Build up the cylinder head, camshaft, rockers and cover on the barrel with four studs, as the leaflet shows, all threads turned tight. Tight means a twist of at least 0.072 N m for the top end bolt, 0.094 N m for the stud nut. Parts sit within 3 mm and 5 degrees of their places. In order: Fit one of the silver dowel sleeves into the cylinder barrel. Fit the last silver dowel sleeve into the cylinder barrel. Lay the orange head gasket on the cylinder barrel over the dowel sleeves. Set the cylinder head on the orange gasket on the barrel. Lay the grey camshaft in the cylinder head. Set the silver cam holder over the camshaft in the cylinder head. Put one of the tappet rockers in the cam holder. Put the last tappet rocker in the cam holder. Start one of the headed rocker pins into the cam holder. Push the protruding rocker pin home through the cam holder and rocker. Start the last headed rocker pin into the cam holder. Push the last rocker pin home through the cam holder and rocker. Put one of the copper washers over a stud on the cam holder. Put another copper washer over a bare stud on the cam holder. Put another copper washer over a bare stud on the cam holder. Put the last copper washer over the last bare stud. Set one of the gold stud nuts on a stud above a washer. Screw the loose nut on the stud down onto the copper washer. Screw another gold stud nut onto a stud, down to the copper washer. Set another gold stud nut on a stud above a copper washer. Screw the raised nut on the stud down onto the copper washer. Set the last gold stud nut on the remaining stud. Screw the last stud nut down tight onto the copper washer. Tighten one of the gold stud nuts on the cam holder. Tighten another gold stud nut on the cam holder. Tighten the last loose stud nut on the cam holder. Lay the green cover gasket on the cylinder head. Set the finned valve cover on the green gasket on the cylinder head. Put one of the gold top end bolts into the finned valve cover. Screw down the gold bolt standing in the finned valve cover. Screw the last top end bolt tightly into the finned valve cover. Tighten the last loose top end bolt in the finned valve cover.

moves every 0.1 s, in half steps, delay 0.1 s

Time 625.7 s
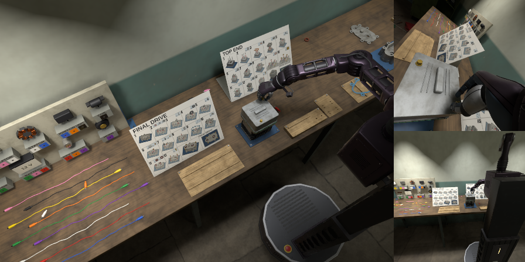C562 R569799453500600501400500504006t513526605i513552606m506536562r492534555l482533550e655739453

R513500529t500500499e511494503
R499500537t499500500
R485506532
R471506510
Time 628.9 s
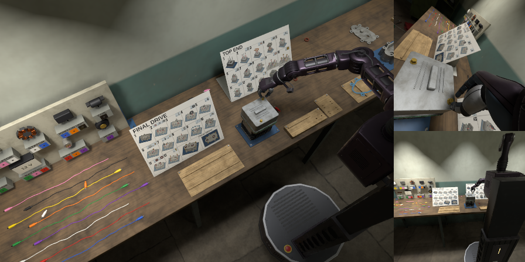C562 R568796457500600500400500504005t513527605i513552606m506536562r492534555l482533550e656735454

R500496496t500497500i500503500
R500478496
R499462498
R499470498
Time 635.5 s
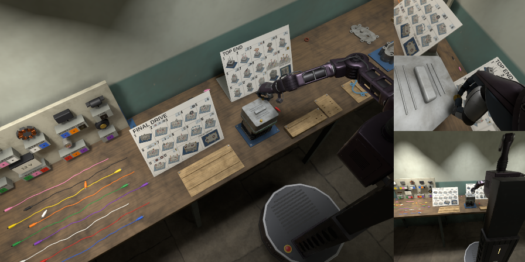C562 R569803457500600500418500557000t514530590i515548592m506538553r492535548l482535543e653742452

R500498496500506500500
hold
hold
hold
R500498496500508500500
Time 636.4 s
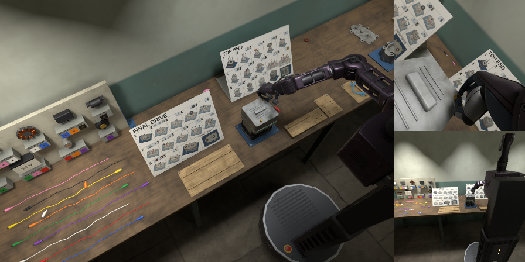C562 R569803457500600500429500570000t514530590i515548592m506538553r491536547l482535543e651742451

R500500496500520500500
R500500496500520500500
R500498496500520500500
R500498496500518500500
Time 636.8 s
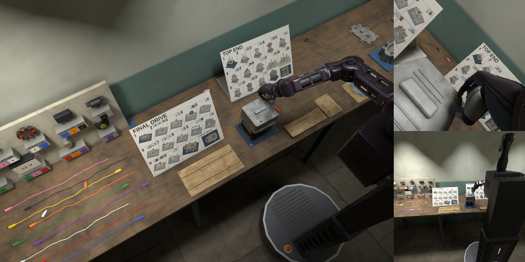C562 R569803457499600500440500580000t514530590i515548592m506538553r491536547l482535543e649744450

R500500496500518500500
R500500496500520500500e479490495
R500498496500518500500
R498498496499512498500e487488497
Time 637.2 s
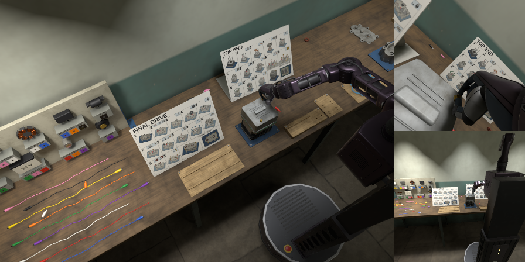C562 R569803457499600500453500588000t514530590i515548592m506538553r491536547l482535543e646743449

hold
hold
hold
hold
R500500496502506499500e495494498
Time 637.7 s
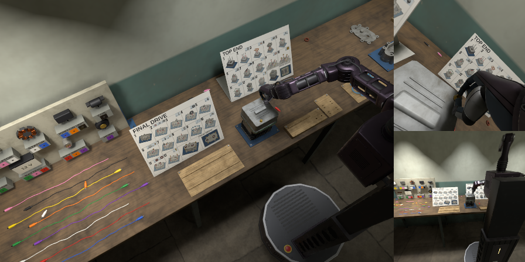C562 R569803457500600499457501590000t514530590i515548592m506538553r491536547l482535543e644742448

R500500496502514499500e487490496
R500498496500518500500
R500498496500516500500e484490495
R500498496500510500500
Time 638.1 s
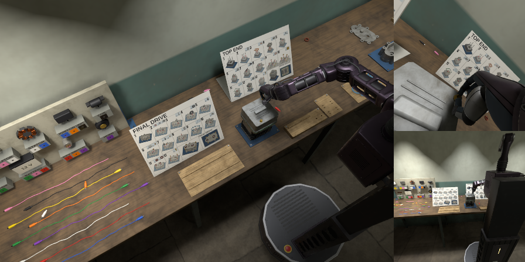C562 R569803457500600500465500594000t514530590i515548592m506538553r491536547l482535543e642741448

hold
Rt504515491i504483488
hold
hold
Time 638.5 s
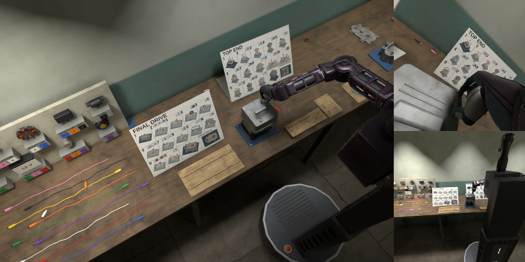C562 R569803457500600500469500595000t514530590i515548592m506538553r491536547l482535543e641740447

Rt502508496i502491495
Rt499500500i500499500
Rt499498500i500502500
Rt499495500i499504500
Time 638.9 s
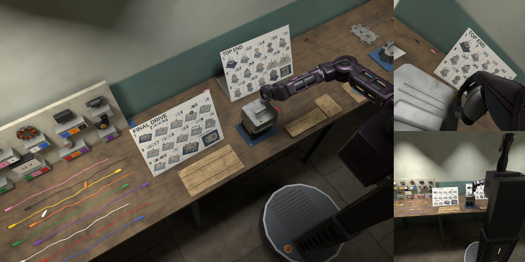C562 R569803457500600500469500595000t515530590i516548592m506538553r491536547l482535543e641740447

hold
R499500498t500498500
Ri500502499m500499503r500500501l500499502
Ri500501500m500499506r500497503l500499503
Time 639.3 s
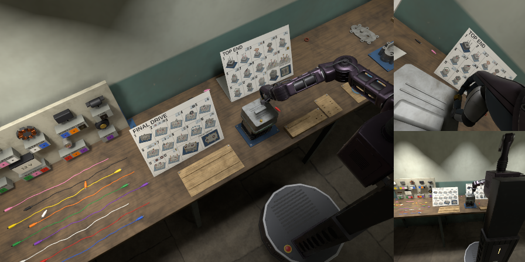C562 R569803457500600500469500595007t514526590i515552592m506538553r491536547l482535543e641740447

Rt500499501i500501500m500499507r500499505l501498505
Rr500499503l500499503e496490500
R499494498500496500500m499500504r500500502l500500503
R499484498500486500500r500500502l500500501e506474508
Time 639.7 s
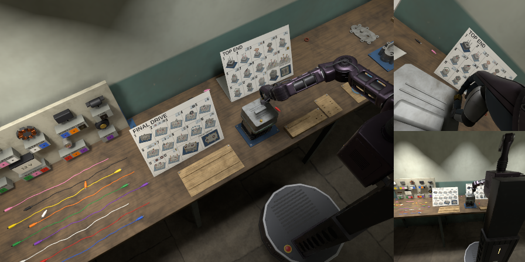C562 R569804457500600500469500595007t514525591i515553592m506536559r491534552l482533547e640739447

R501482497500472500500l500500501e518472513
R501490497500460500500r500500502l500500501e531486516
R500496500500452500500r500500502e535500516
R500498500500450500500l501500501
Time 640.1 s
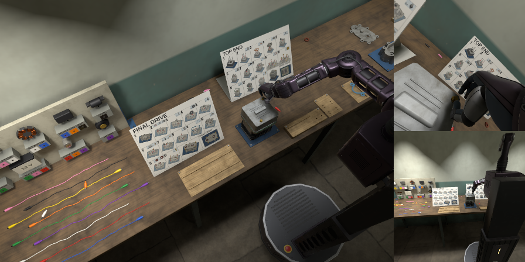C562 R569801457500600500452500587008t514525591i515554592m505536562r491534553l481533548e644735450

R499498498501450502500
R498498496501450502500r500500501
R499498498500452500500
R499500498500452500500l500499501e514482506
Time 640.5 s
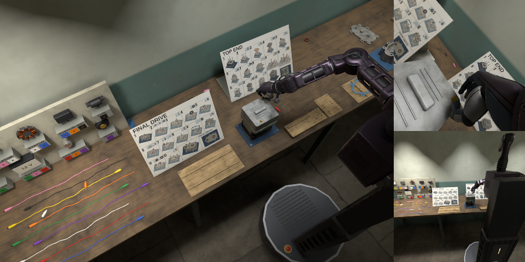C562 R569801457500600500422500563008t514525591i515554592m505536562r491534555l482533549e651734452

R498500496500450500500
R499498498500450500500
R499504498500458500500
R500514500500472500500
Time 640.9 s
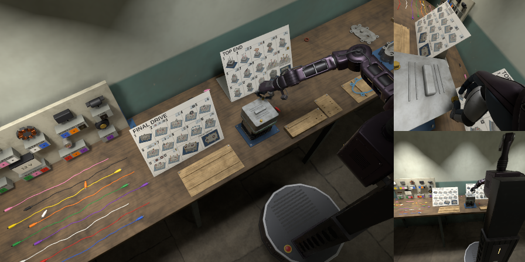C562 R569801457500600500405500530008t514525591i515554592m505536562r491534556l482533550e653730453

R499516498500484500500
hold
hold
hold
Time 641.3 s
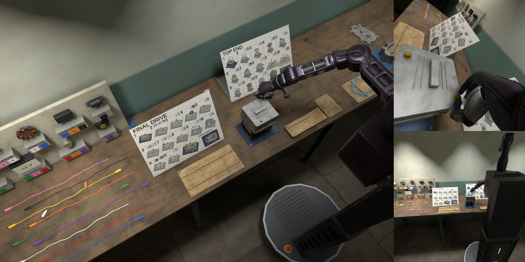C562 R568803458500600500401500517008t514525591i515554592m505536562r491534556l482532550e652731453

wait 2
Rt500505500i500495500
hold
Ri501495500
Rt501502500i501494500
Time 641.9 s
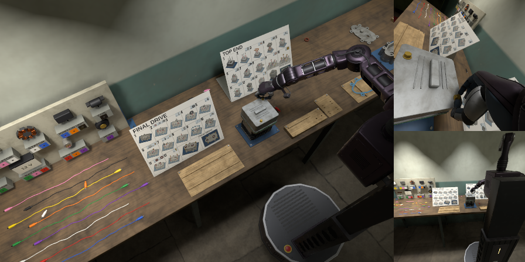C562 R568803457500600500401500517003t514528591i515551592m505536562r491534556l482532550e652731453

Rt501500498i501497498
Rt501507495i501491494m500500499r500500498l500501498
Rt502513491i503486490m501500497l501500498
Rt502515491i504485489r500500497l501500498
R501498497500504500500t502516491i504484489m500500497l501500498
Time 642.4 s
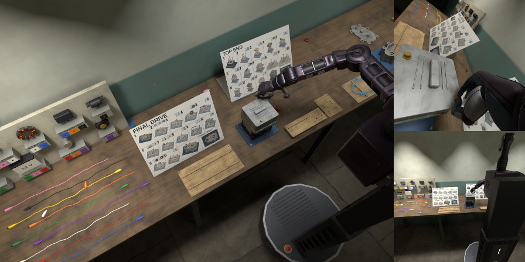C562 R568803458500600500401500517000t515530589i515548591m505536560r492534554l482533549e652731453

R500498496500512500500i504483489m500500497r500500498
R500498496502518499500r500500498l500500498
R501500497500522500500m500500497r500500498l500500498
R501500497500522500500
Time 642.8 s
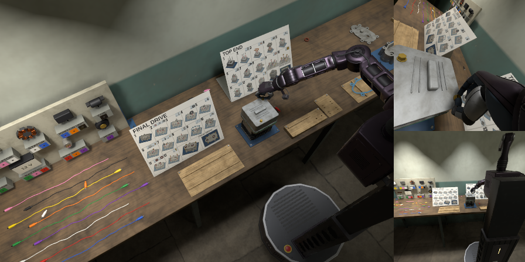C562 R568803457500600500404500527000t514530590i515548592m506536557r492533552l482533546e652732453

R501500497500520500500m500500498r500500498l500501498
R501500497500520500500
R501500497500520500500
R501500497500520500500m500501499r500501498l500501499e495504498
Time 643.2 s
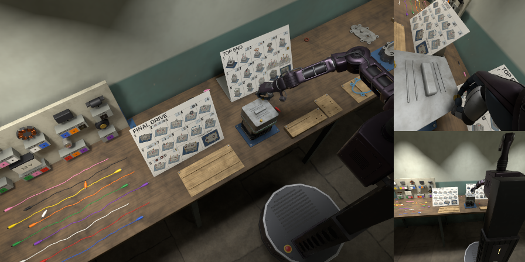C562 R569803457500600500409500542000t514530590i515548592m505536554r492533549l482534544e652734453

R501500497500520500500
R500500496502516499500
hold
hold
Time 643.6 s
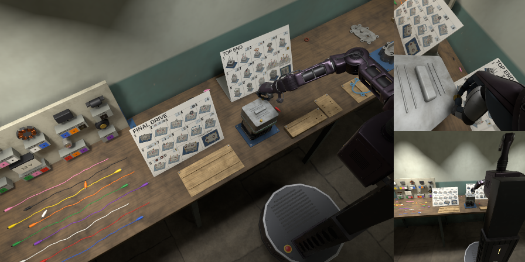C562 R569803457500600500415500553000t514530590i515548592m505537554r492534548l482535544e651734452

hold
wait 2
R501500497500512500500
R501500497500524500500
R500500496500530500500
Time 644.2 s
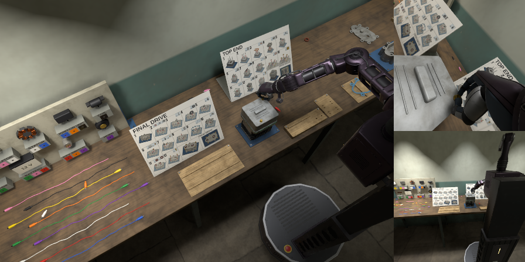C562 R569803457500600500417500556000t514530590i515548592m505537553r492534548l482535543e651735452

R500500496500530500500
R500500496500530500500e486504494
R500500496500530500500
R500500496500528500500
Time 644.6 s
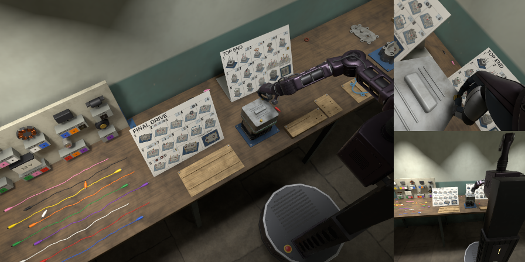C562 R569803457500600500432500573000t514530590i515548592m505537553r492534548l482535543e648737451

R500500496500528500500
R500500496500530500500
R500500496500528500500
R500500496500516500500
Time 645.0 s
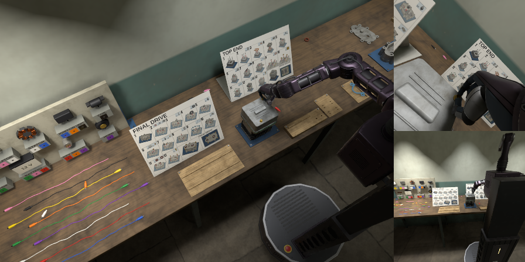C562 R569803457500600500449500586000t514530590i515548592m505537553r492534548l482535543e645738449

hold
hold
hold
hold
R500500496500508500500e492494497
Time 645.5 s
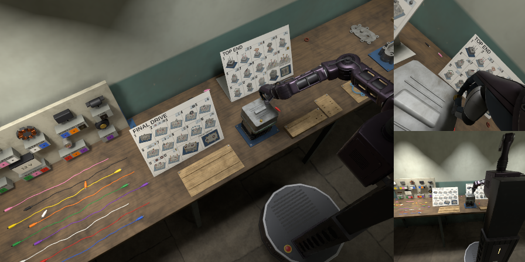C562 R569803457500600500456500590000t514530590i515548592m505537553r492534548l482535543e644739449

R500500496500516500500
R500500496500520500500t502515491i504483487m500501499r500501499l500500499e480494492
R500500496500518500500e478484493
R500500496502510499500
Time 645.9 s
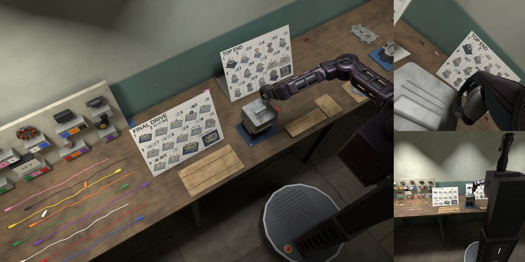C562 R569803457499600500465500594000t514530590i515548592m505537553r492534548l482535543e641738448

hold
hold
R498500496500500500500
hold
hold
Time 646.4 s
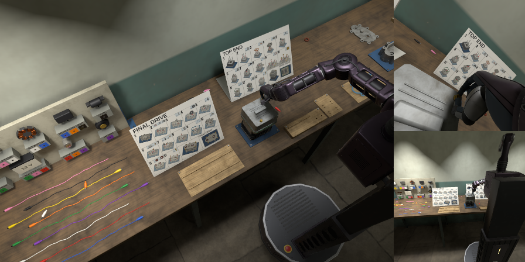C562 R569803457500600500470500595000t514530590i515548592m505538553r492535547l482535543e639736447

Rt501508496i502490494
Rt500499500i500499500
Rt500498500i500502500
Rt500495500i499504500
R501498497
Rt500498500i500503500
Ri500502500m500499504r500499503l500500502
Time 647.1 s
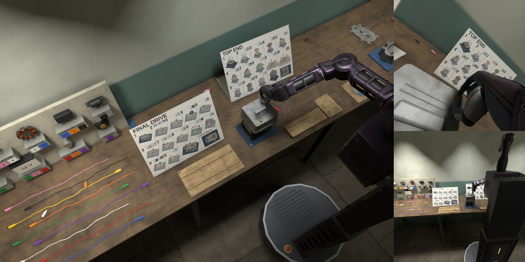C562 R569804457500600500469500595006t514526590i515552592m505538553r492535547l482535543e639736447

Rm500498506l500499502
Rm500498506r500499506l501498505
Rm500500505l500499503e497494499
R499494498500494500500m500500504l500500502
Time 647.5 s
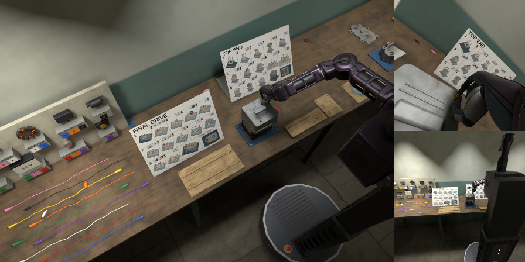C562 R569803457500600500469500595007t514526590i515553592m505536558r492534550l482534545e639736447

R498484496500482500500r500500502l500500501
R501484497500468500500r500500502l500500501e521476514
R501490497500456500500l501499503
R500496500500448500500t500500501
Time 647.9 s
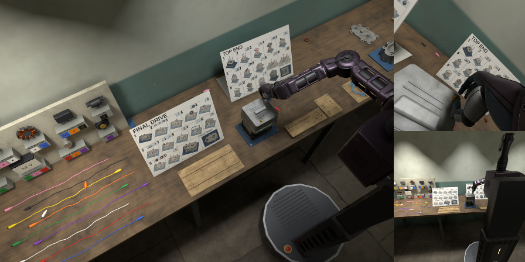C562 R569801457500600500457500590007t514526590i515554592m505536562r492534554l482533548e642733449

R499498498500444500500
R499498498500444500500
R499498498500446500500e525482510
R499498498500446500500
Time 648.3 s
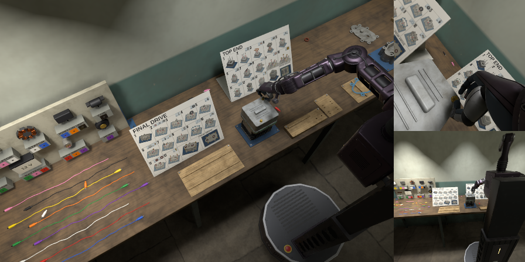C562 R569801457500600500425500566007t514526591i515554592m505536562r492534555l482532550e648731452

R499500498500444500500
R499504498500452500500
R497512499500468500500
R499516498500482500500
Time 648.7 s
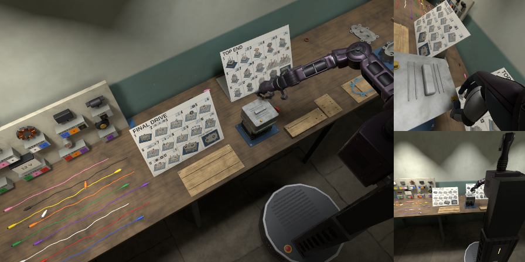C562 R569801457500600500405500532007t514526591i515554592m505536562r492534555l482532550e651727453

hold
hold
hold
R498500496
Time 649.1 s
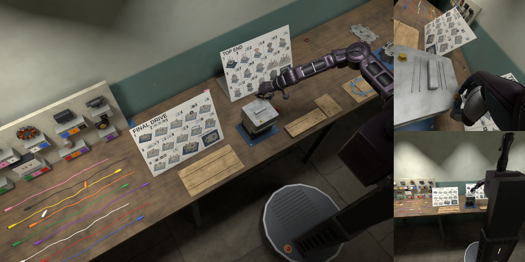C562 R569803457500600500403500525007t514526591i515554592m505536562r492534555l482532550e650728453

hold
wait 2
Rt500504500i500494500
hold
Ri501494500
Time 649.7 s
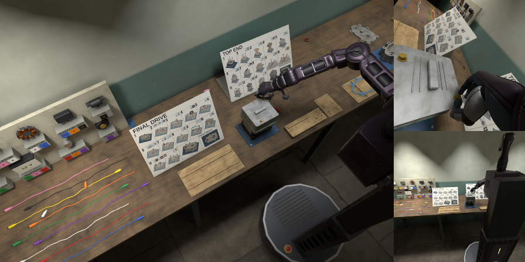C562 R569803457500600500403500525004t514528591i515551592m505536562r492534555l482532550e650728453

Rt500503499i500499499
Rt501500499i501496498
Rt501507495i502490494m500500499r500500499l500501499
Rt502513492i503484490m500500497r500500497l500500498
Rt502515491i504483488l501500498
R501498497500504500500t502516491i503483488m500500497l501500498
R503498496500512500500m500500497r500500498l501500498
